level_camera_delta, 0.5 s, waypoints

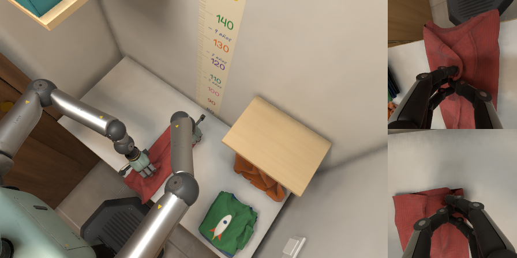R 6 1141 394, 13 98 14, 78 -1 -62, 0, tips 0 -6 144, 23 -5 144, 0 11 148, -23 -5 144. L -196 1129 219, 28 92 -27, -58 38 72, 0, tips 0 3 142, 23 0 143, 0 -13 148, -23 0 143. Base. Camera 1176, 1 94 35, 100 -1 0

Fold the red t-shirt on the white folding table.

R506502496500500500501t500512494i500499500m500488495r500500500 L506500494499498498501t500491495i500499500m500513495r500499500 B500500500
